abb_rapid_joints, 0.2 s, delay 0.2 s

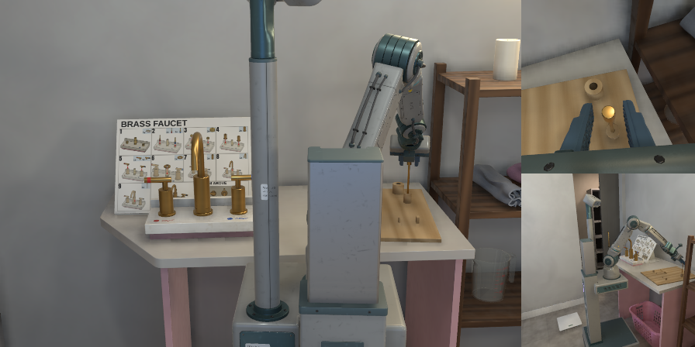R joints 44 27 23 109 52 4 111, 646 -230 145, 71 -11 -70, -15 -99 0, 33. Torso joints 497. Base. Camera -1300 52 706, 95 8 -29, 8 -100 -2
MoveAbsJ [44.0,26.8,23.0,108.6,51.9,4.2,110.9], vmax, fine, tool0;
g_MoveTo 32.8;
Set_torso [497.1];
Set_base [0.0,0.0,0.0];

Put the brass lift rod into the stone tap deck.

g_MoveTo 0.0;
